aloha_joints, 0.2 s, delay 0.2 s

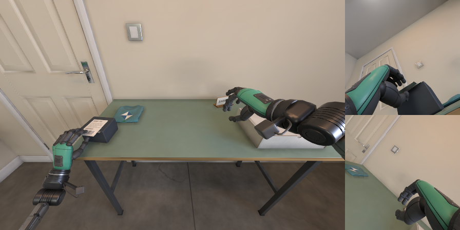R joints 29 54 -5 135 40 -56 27, 544 -192 218, 58 19 -79, 75 27 61, 19, tips 13 22 124, 21 57 126, 4 56 126, -12 111 120, -27 69 109. L joints 3 28 8 90 11 43 23, 573 374 75, 99 -15 -4, -4 0 -100, 23, tips 15 -30 123, 21 -67 125, 4 -68 125, -12 -68 121, -28 -71 109. Torso joints 180. Base. Head 0 22. Camera 186 0 443, 83 0 -56, 0 -100 0
[0.054, 0.494, 0.134, 1.564, 0.191, 0.746, 0.399, 0.24, 0.015, -0.030, 0.123, 0.021, -0.067, 0.125, 0.004, -0.068, 0.125, -0.012, -0.068, 0.121, -0.028, -0.071, 0.109, 0.511, 0.935, -0.091, 2.354, 0.701, -0.981, 0.474, 0.20, 0.013, 0.022, 0.124, 0.021, 0.057, 0.126, 0.004, 0.056, 0.126, -0.012, 0.111, 0.120, -0.027, 0.069, 0.109, 0.180, 0.000, 0.000, 0.000, 0.002, 0.382]

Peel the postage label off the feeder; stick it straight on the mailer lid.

[0.095, 0.494, 0.116, 1.533, 0.186, 0.739, 0.398, 0.27, 0.015, -0.026, 0.125, 0.021, -0.068, 0.126, 0.004, -0.067, 0.125, -0.013, -0.068, 0.121, -0.028, -0.070, 0.109, 0.511, 0.936, -0.090, 2.355, 0.701, -0.981, 0.474, 0.20, 0.013, 0.022, 0.124, 0.021, 0.057, 0.126, 0.004, 0.056, 0.126, -0.012, 0.111, 0.120, -0.027, 0.069, 0.109, 0.180, 0.000, 0.000, 0.000, -0.001, 0.384]
